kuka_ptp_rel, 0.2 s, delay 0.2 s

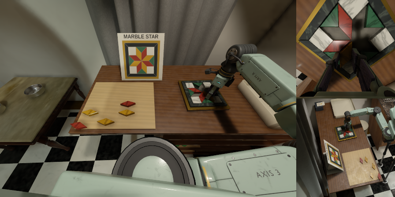R joints 86 102 -85 95 -78 94 -43, 646 -319 858, 0 0 -100, 80 -60 0, 34. Torso joints 581. Base. Camera 231 7 1303, 61 6 -79, 10 -100 0

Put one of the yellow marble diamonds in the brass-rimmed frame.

PTP_REL {A1 0.08, A2 -0.10, A3 -0.09, A4 0.12, A5 -0.11, A6 -0.11, A7 0.02}
GRIP(1.3)
